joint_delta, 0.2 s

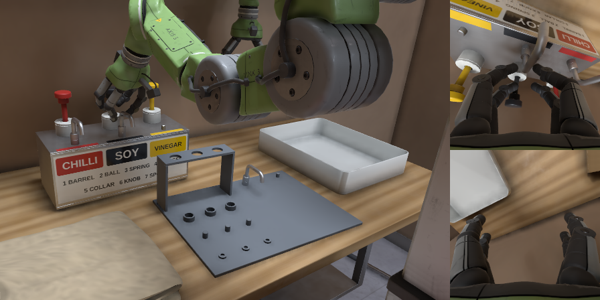R joints 3 72 12 4 146 108 75, 718 -233 257, 0 0 -100, 39 92 0, 126, tips 18 -74 147, 18 74 147, -18 74 147, -18 -74 147. L joints -1 -17 73 53 22 -95 -44, 621 213 210, 50 10 -86, -28 96 -5, 23, tips 19 20 147, 18 -19 147, -18 -19 146, -18 19 146. Torso joints 820. Base. Camera -247 537 501, 74 -55 -39, -57 -82 6

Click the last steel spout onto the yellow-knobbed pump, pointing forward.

R500499503499500500500500 L480483547512515443538500t500500500i500500499m500500500r500500500 B500500500
